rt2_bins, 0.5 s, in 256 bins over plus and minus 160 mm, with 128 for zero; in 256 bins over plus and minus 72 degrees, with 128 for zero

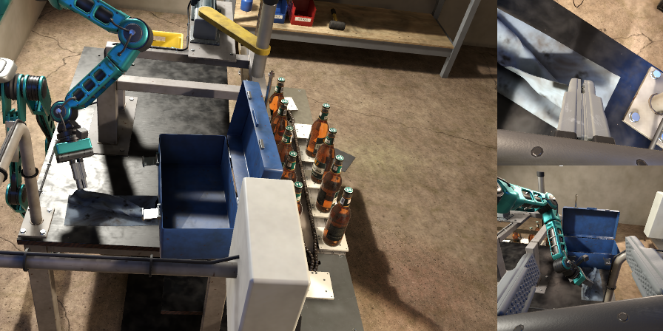R 350 -58 528, -8 99 -7, 96 9 26, 94. L 399 378 80, 64 30 -71, 44 -90 1, 2. Camera 1567 627 1177, -76 13 -64, 6 99 14

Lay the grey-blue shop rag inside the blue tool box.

0 128 128 128 128 128 128 0 165 109 101 132 120 94 243
